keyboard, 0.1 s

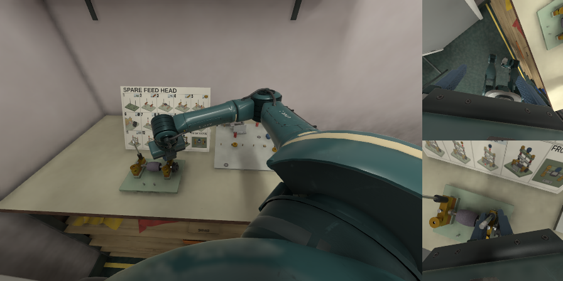R -165 410 390, -19 91 37, 89 0 46, 24. L -316 166 1, 0 100 0, 74 0 67, 110. Base. Head -42 40. Camera 1331, 0 64 77, 100 0 0

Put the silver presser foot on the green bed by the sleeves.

R> z5
